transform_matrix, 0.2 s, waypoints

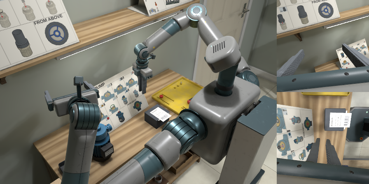R 556 -39 1045, 0 0 -100, -99 14 0, 20. L 411 474 1398, 92 -26 -28, -28 -96 -4, 128. Base. Camera -298 776 1939, 58 -54 -61, -68 -73 -1
right matrix: -0.137 -0.991 -0.003 0.556 -0.991 0.137 0.002 -0.039 -0.001 0.003 -1.000 1.045; gripper: 0.020
left matrix: 0.264 -0.282 0.922 0.411 -0.113 -0.959 -0.261 0.474 0.958 -0.035 -0.285 1.398; gripper: 0.128
base: 0.000 0.000 0.000

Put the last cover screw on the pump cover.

right matrix: -0.130 -0.992 -0.002 0.556 -0.992 0.130 -0.008 -0.037 0.008 0.001 -1.000 1.045
left matrix: 0.263 -0.281 0.923 0.411 -0.109 -0.959 -0.261 0.477 0.959 -0.032 -0.283 1.397
base: 0.006 -0.065 0.000
